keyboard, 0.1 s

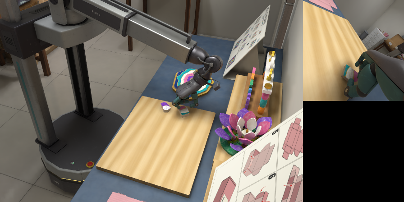R 147 837 1010, 0 100 0, -97 0 -23, 22, tips 16 20 106, 17 76 105, 7 36 87, -8 31 78, -18 32 70. Base. Camera 1682, 0 62 79, 100 0 0

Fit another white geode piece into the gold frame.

> f1
